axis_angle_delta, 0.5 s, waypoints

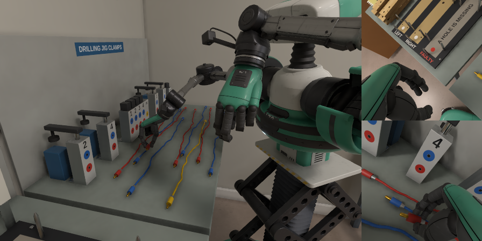R 486 -270 908, 9 11 -99, 88 -48 2, 8, tips 14 34 124, 25 57 126, 7 57 125, -10 41 57, -22 41 52. L 342 138 1126, -15 -23 -96, -69 -67 27, 24, tips 15 -27 124, 24 -67 125, 7 -67 125, -10 -41 66, -21 -39 60. Base. Camera 555 529 1310, -24 -91 -35, -97 25 0

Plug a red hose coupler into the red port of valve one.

right position: 0.6 2.5 1.6; rotation: 0.31 -0.06 -0.95 14.8; gripper: 0.0; thumb: 0.4 2.9 -1.2; index: -0.4 -1.6 -0.7; middle: -0.1 -1.3 -0.7; ring: 0.0 0.2 -0.1; little: 0.0 0.1 -0.1
left position: 0.0 0.0 0.0; rotation: -0.67 0.71 -0.21 0.1; gripper: 2.5; thumb: 0.0 0.0 0.0; index: 0.0 0.0 0.0; middle: 0.0 0.0 0.0; ring: 0.0 0.0 0.0; little: -0.1 0.0 0.0
base: 0.0 0.0 0.0
